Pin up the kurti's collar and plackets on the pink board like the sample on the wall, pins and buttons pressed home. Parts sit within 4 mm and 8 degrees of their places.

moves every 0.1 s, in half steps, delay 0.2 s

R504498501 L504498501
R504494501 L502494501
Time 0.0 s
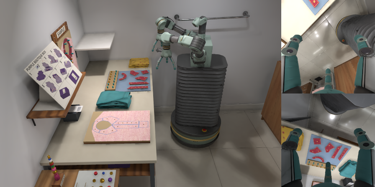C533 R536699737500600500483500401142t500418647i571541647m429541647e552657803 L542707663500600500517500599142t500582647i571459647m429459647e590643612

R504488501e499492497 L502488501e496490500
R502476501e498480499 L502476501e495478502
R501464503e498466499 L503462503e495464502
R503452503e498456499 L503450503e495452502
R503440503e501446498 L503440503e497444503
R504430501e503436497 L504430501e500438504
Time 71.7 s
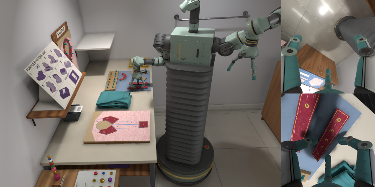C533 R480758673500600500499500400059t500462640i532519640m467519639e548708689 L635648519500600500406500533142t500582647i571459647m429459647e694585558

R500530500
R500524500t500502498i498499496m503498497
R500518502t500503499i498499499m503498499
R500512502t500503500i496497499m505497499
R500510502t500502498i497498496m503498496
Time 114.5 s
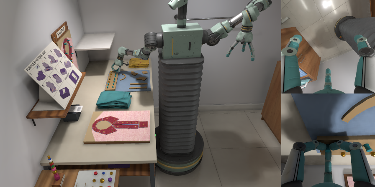C533 R423762753463593501452481414009t500486632i511506632m491505632e498698708 L650648572500600500400500498142t500582647i571459647m429459647e691585629

R498484499500500506500
Rt500504498i494496496m503498499
R500498500
Rm503498498
Rt500504497i494496495
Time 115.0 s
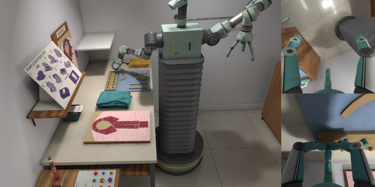C533 R422758753458591501453479414009t500486632i511506632m491505632e501698709 L650648572500600500400500498142t500582647i571459647m429459647e691585629

hold
hold
hold
R502500501i493495495
hold
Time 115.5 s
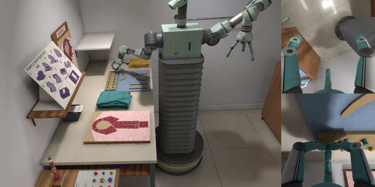C533 R422758753458591501453479414009t500486632i511506632m491505631e501698709 L650648572500600500400500498142t500582647i571459647m429459647e691585629

hold
hold
R498478491t500506496i491494493m505497497
R498460479t500511492i485490487m512493491e518502501
R496444449501500498500t500515489i481488481m516490486e529506500
R492442419499500496500e535510495
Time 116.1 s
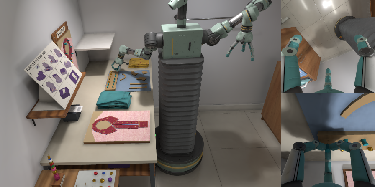C533 R423756752458591501453479414008t500486632i511506632m492505631e502698709 L650648572500600500400500498142t500582647i571459647m429459647e691585629

R490446383500500494500m515491488e536516491
R488450357500500492500i481487481e528516489
R485456340498500491500e518518486
R485460334498498491500e505514489
R484464329498498491500e490510491
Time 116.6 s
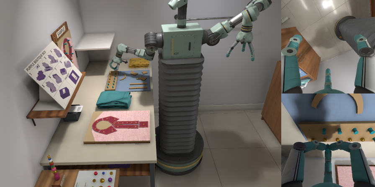C533 R421745731462592501452482414007t500486632i511506632m492505630e509701707 L650648572500600500400500498142t500582647i571459647m429459647e691585629

R484466329498498491500e477506493
R484470327498500491500e460504493
R484474327498500491500e446502491
R486480328498500491500t500515488i481487480m514491489e432500489
R486484328498500491500e417498485
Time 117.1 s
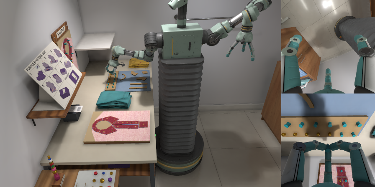C533 R418739697467594501452484414007t500486632i511506632m492505630e504702706 L650648572500600500400500498142t500582647i571459647m429459647e691585629

R486488328498500491500e404496479
R484492327498500491500e392494471
R484494327498500491500e380492462
R484498327498500491500e372488451
R486498328498500491500e367484440
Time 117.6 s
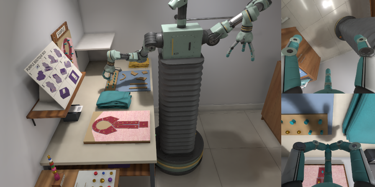C533 R416737666472596501451486414007t500486632i511506632m492505630e490702703 L650648572500600500400500498142t500582647i571459647m429459647e691585629

R486498328498500491500i481486479m514491490e365480425
R486498330499500489500e365478410
R486498330e371476397
R486496330500502492500e377474384
R488496330500500492500e388472373
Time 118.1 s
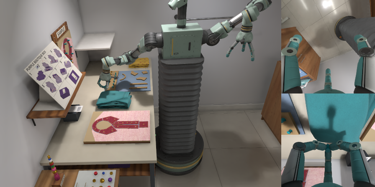C533 R413737631478598500450489414007t500486632i511506632m492505631e464699691 L649648572500600500400500498142t500582647i571459647m429459647e691585629

R488496330498500491500t500516488m513491491e399472363
R488496330498500491500e414472355
R486500330498500491500e428476349
R487508332498500491500e447482344
R487528338498500491500e472498342
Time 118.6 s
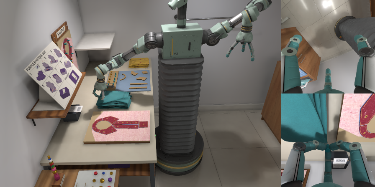C533 R410738597484599501450493414007t500486632i511506632m492505631e442694666 L649648572500600500400500498142t500582647i571459647m429459647e691585629

R488548351498500493500e497516348
R491564371498500493500e520532362
R494570395
R497570429
R502564457499498498500
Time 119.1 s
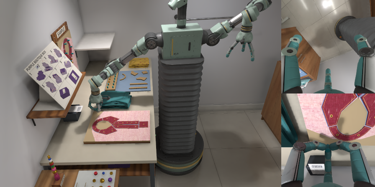C533 R407746567490599501449496414007t500486632i511505632m492505632e436693635 L649648572500600500400500498142t500582647i571459647m429459647e691585629

R502548480
R502532492
R502518499
hold
hold
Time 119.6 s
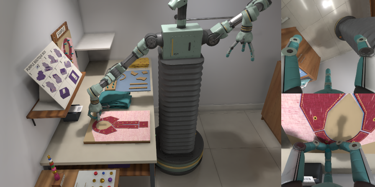C533 R407757559491600501449496414007t500486632i511505632m492505632e441699623 L649648572500600500400500498142t500582647i571459647m429459647e691585629

hold
R501498502
hold
hold
hold
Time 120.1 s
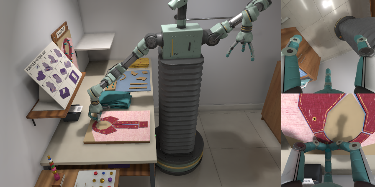C533 R407757559491600501449496414007t500486632i511505632m492505632e441699623 L649648572500600500400500498142t500582647i571459647m429459647e691585629

Rt501516487m512491490
R503494505
hold
hold
hold
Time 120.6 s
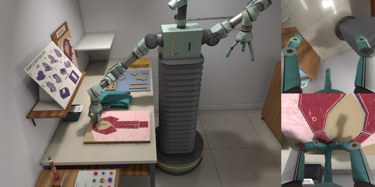C533 R407757560491600501449496414007t500486632i511505631m492505632e441699624 L649648572500600500400500498142t500582647i571459647m429459647e691585629

hold
R499498502
R499500504
R499502504
hold
R501504502
R502504501
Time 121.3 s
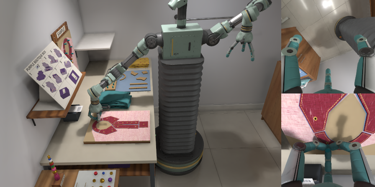C533 R407758560491600501449496414007t500486632i511505631m492505632e441699624 L649648572500600500400500498142t500582647i571459647m429459647e691585629

R502506501
R502506501
R501504502
hold
hold
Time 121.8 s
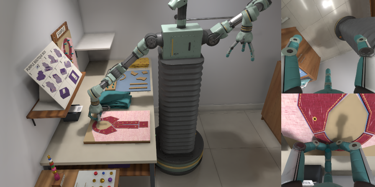C533 R407759560491600500449496414007t500487632i511505631m492505632e442700623 L649648572500600500400500498142t500582647i571459647m429459647e691585629

R501510502
R501518502
R501526502
R501532502
R501534502
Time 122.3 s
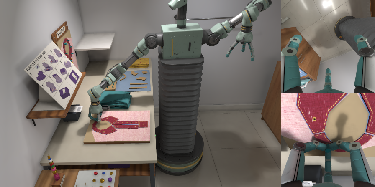C533 R407760560491600500449496414007t500487631i511505631m492505632e442700623 L649648572500600500400500498142t500582647i571459647m429459647e691585629

R501536502t501515488i480488481
Rt500514490i480491484m517490483
hold
R503526503
hold
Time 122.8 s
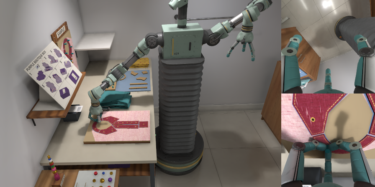C533 R407762560491600500449495414008t500486630i511504630m492505631e443700622 L650648572500600500400500498142t500582647i571459647m429459647e691585629

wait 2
R503512503
R503500503t500511494i485493490m514492489
R503494503t500504498i494497497m505497497
R503490503t500499500i501500500m499500500
R503488503t500498500i502501500m498501500
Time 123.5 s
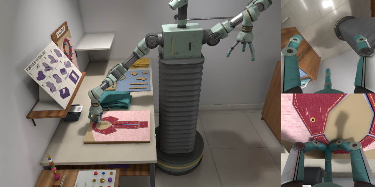C533 R407762560491600500449496414007t500486630i511504630m492505631e443700623 L650648572500600500400500498142t500582647i571459647m429459647e691585629

R503484503t500497499i503502500m497501500
R503470503t500496499i503502499m497502499
R501454504t500495501i505504501m492504501e493490504
R503438511t500497502i504504502
R501428525499500502500t500498502i503503502
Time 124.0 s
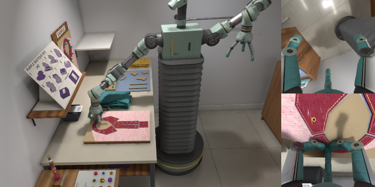C533 R407760560491600501449496414014t500482630i514506630m489507631e442700623 L649648572500600500400500498142t500582647i571459647m429459647e691585629

R506420552499500504500
R508414581i501501501
R513416614500500506500i501501501e470460620
R517424638500500506500e486468637
R520446657502500507500e510486648
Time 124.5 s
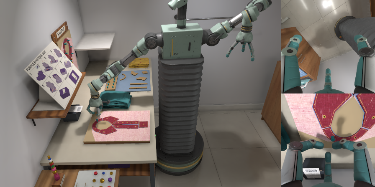C533 R408745568489599500449494414026t500479632i518510632m482510632e436693637 L649648572500600500400500498142t500582647i571459647m429459647e691585629

R519466668502500507500e534502653
R519484674502500509500e556516655
R518494678e575522652
R518498680502502509500e592524646
R518496680502502509500e604522638
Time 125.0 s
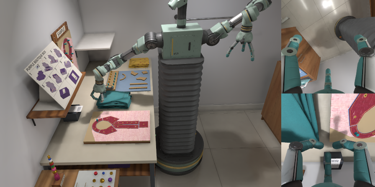C533 R411737598484599499450492414026t500479632i518510633m482510632e443694667 L649648572500600500400500498142t500582647i571459647m429459647e691585629

R520496678502502509500e616522626
R520498678502500509500e627522615
R521498676502500509500e634522600
R521498676502500509500e638520585
R519498676502500509500e640516571
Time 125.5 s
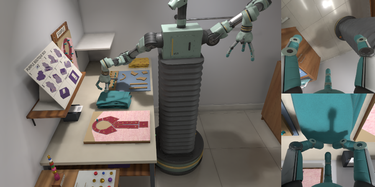C533 R414737630480598499450489414026t500479632i518510633m482510632e460698688 L649648572500600500400500498142t500582647i571459647m429459647e691585629

R518500678502500509500e636514555
R518502678502500509500e631512543
R521506676502500509500e622510530
R521510676e610510521
R519514674500500508500e596506513
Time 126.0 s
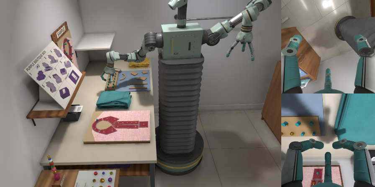C533 R418737668473596500451486414026t500479632i518510633m482510632e492702704 L649648572500600500400500498142t500582647i571459647m429459647e691585629

R519520674500500508500e583506507
R518528671502500509500e570504503
R518534671502500509500e552504500
R519538669502500509500e537502500
R518542665502500509500e522500502
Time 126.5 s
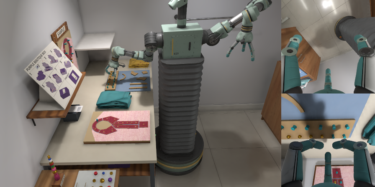C533 R421740699469595499451484414026t500479632i518510633m482510632e506703706 L650648572500600500400500498142t500582647i571459647m429459647e691585629

R518546657502500509500e507496504
R516552635502500507500e496498501
R513556610e486502498
R507558573503500503500
R503554542
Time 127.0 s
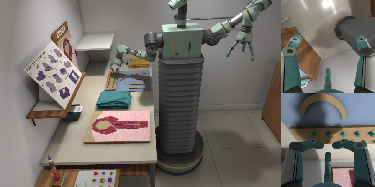C533 R425750733464593499452481414026t500479632i518510633m482510632e510702706 L650648572500600500400500498142t500582647i571459647m429459647e691585629

R501536519
hold
hold
hold
R498500499
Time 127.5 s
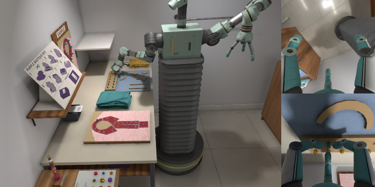C533 R426758741463593500453481414026t500479632i518510633m482510632e508704705 L650648572500600500400500498142t500582647i571459647m429459647e691585629

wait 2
R488508499
R480518498
R478524498
R484522499t500504500i496498500m503499500
R492514500t500510500m509495500
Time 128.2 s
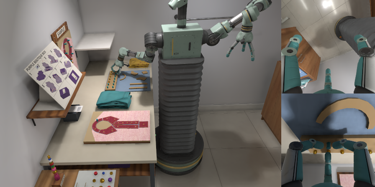C533 R425759740463593501453481414026t500479632i518510633m482510632e507704705 L650648572500600500400500498142t500582647i571459647m429459647e691585629

Rt500505500i495498500
R500502500t500504500i495497500m504498500
Rt500503500i496497500m503499500
Rt500499500i499499500m501500500
Rt500501498i498498497m504498497
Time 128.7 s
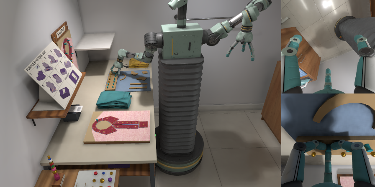C533 R423762740463593501453482414012t500486632i513508633m489506632e504704704 L650648572500600500400500498142t500582647i571459647m429459647e691585629

Rt500503497i495497495m506496495 L498498499
Rt500504497i494497495m506496495
R500492500m505497497
R500484500499500502500
R500474500498500506500
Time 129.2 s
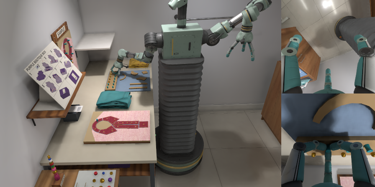C533 R423762740463593501452482414009t500487631i512507632m491505631e504704704 L650648572500600500400500498142t500582647i571459647m429459647e691585629

R500470500499500510500
R500476500
hold
hold
hold
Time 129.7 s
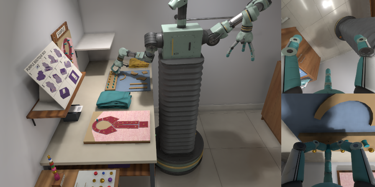C533 R423758740459591500453479414009t500487631i512507632m491505631e507704705 L650648572500600500400500498142t500582647i571459647m429459647e691585629

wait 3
R499502498
Ri495496496m504498498
R497502497
hold
hold
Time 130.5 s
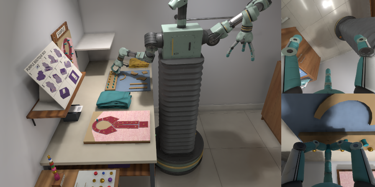C533 R423758740459591500453479414009t500487631i512507632m491505631e507704704 L650648572500600500400500498142t500582647i571459647m429459647e691585629

hold
R498478491e504500499
R498458479t500508495i490493492m508495494e510498503
R496442449501500498500t500513491i483490486m515491488e518498503
R492438419499500496500t500514489i481489483m516491486e518500501
R488440380500500494500m515491487e514504496
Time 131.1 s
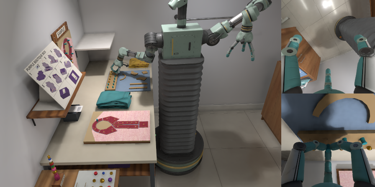C533 R422755738459591500453479414008t500487631i512506631m492504630e508704705 L650648572500600500400500498142t500582647i571459647m429459647e691585629

R485444354500500494500e504506493
R484450337500500492500e494508492
R483456331498500491500e477506493
R482462327498500491500e462504494
R482466327498500491500e446502493
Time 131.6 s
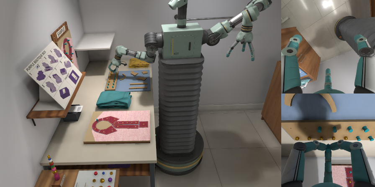C533 R420744717462592501452481414007t500487631i512506632m493504630e510705704 L650648572500600500400500498142t500582647i571459647m429459647e691585629

R483472325498500491500e430500489
R483478325498500491500e417500485
R484486323498500491500e404500479
R484492323498500491500e392498470
R484496323498500491500e382496460
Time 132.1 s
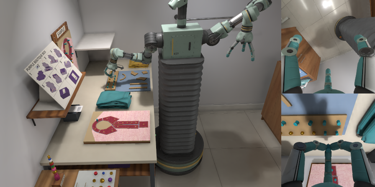C533 R417738679468595501451484414007t500487631i512506632m493504630e496706701 L650648572500600500400500498142t500582647i571459647m429459647e691585628

R483496325498500491500m514491488e373490450
R485496325498500491500e368486438
R485498325498500491500e365482425
R487498324498500491500e365478410
R487498324499500489500e369474397
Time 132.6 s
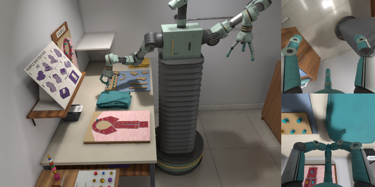C533 R414737644473596500451487414007t500487631i512506632m493504630e471704691 L649648572500600500400500498142t500582647i571459647m429459647e691585629

R487496324e377472384
R487496326500500492500e387472370
R487496326498500491500e400472360
R487496326498500491500e415472351
R487498326498500491500e432474344
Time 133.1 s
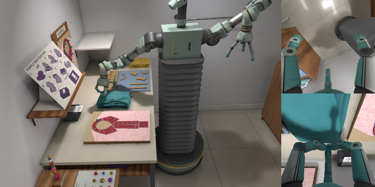C533 R412738612478598500450489414007t500487631i512506632m493504630e451700674 L649648572500600500400500498142t500582647i571459647m429459647e691585629

R487504326498500491500i481488482m513491489e451480336
R486514328498500491500e473490330
R488526328498500493500e497500327
R489538333498500493500e521508323
R489548339498500493500t501514488e538510322
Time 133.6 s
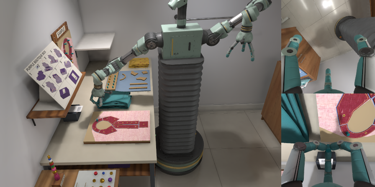C533 R409740574486599501449493414007t500487631i512506631m493504630e437695636 L649648572500600500400500498142t500582647i571459647m429459647e691585629

R491554354498498493500
R496556374497498495500
R499556408
R502552442498498499500
R504544472498498499500t501514488m512491490
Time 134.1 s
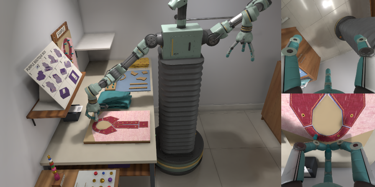C533 R406750544490600501448496415007t500487631i512506631m493504630e444695605 L649648572500600500400500498142t500582647i571459647m429459647e691585629

R505532489
R503518497
R502508501
R502502501
hold
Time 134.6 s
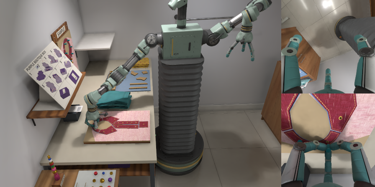C533 R406757539491600500449496414007t500487631i512506632m493504630e447695600 L649648572500600500400500498142t500582647i571459647m429459647e691585629

hold
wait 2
Rt501515487i480488481m512491491
R503496503
R505494505
hold
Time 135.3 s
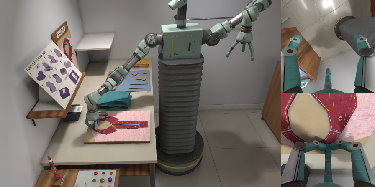C533 R406758539491600500449495414007t500487631i512506632m493504630e447695599 L649648572500600500400500498142t500582647i571459647m429459647e691585629

hold
hold
hold
R499498504t501515487m511491491
R498500506
R498502506
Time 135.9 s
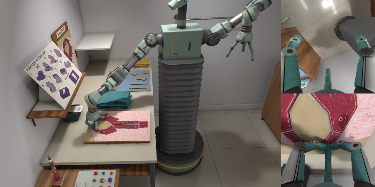C533 R406757539491600500449495414007t500487631i512506632m493504630e447695600 L649648572500600500400500498142t500582647i571459647m429459647e691585629

hold
R501502502
R501504502
R502506501t501515487i480487480m511491492
R502506501
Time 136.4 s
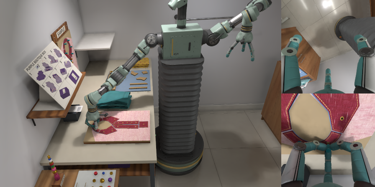C533 R406758540491600500449495414007t500487631i512507632m492504630e447695600 L649648572500600500400500498142t500582647i571459647m429459647e691585629

R502504501
hold
hold
hold
R501508502
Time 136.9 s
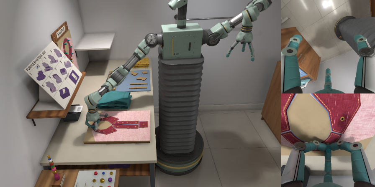C533 R406759539491600500449495414007t500487631i512507631m492504631e447695600 L649648572500600500400500498142t500582647i571459647m429459647e691585629

R501518502
R501526502
R501530502
R501532502t501514488m511492492
R501532502t501515488i481487482
R501528502t500513491i482489485m518491484
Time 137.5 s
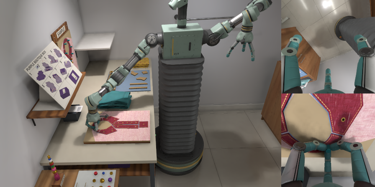C533 R406762539491600500449495414008t500487630i512507631m491503631e448695599 L650648572500600500400500498142t500582647i571459647m429459647e691585629

hold
hold
hold
R501512504
R503500505t500511494i486492489m514494489
R503496505t500504498i494497497m505497497
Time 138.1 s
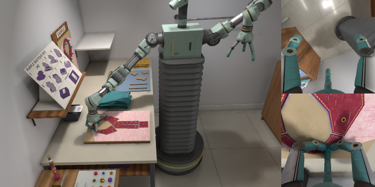C533 R406762539491600499449494414008t500486630i512506630m491503630e448695598 L650648572500600500400500498142t500582647i571459647m429459647e691585629

R501492502t500499500i501500500m499500500
R503490503t500498500i502501500m498501500
R503484503t500496500i503502500m497502500
R503468503t500496499i503502500m497502500
R502452507t500495501i504502501m493505501
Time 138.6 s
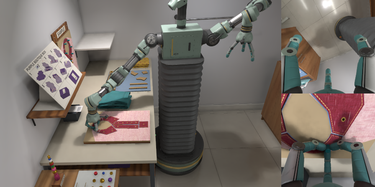C533 R406762539491600500449496414010t500485630i513507630m490503630e448695599 L649648572500600500400500498142t500582647i571459647m429459647e691585629

R503440518t500497502i503502502m493505502
R504434537499500502500t500498502i503502502m495505502
R506432568
R509432602501500504500t500499501
R512432632500500506500
